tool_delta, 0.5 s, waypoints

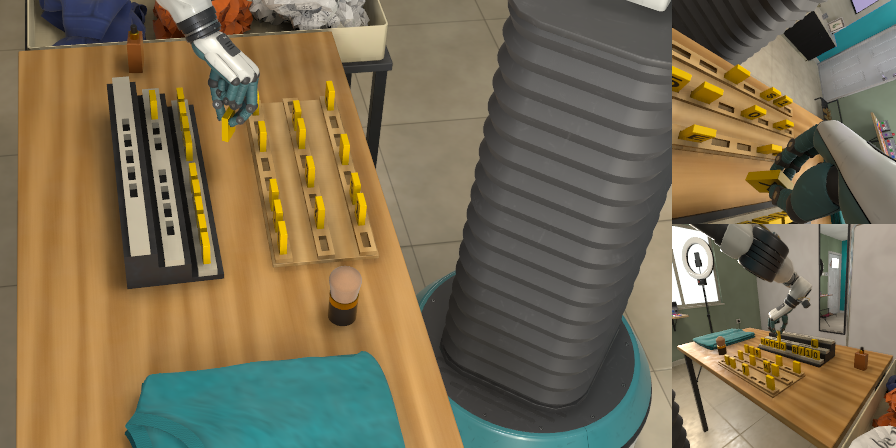R -101 1181 1407, -11 94 -31, 94 0 -34, 6, tips 15 35 124, 24 56 125, 6 56 125, -10 41 58, -21 41 53. Base. Camera 1322, 4 71 70, 100 -6 0

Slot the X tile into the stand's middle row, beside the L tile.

R438415514543504608494t501512496i499494497m499495497r499501498l500501497 B500500500
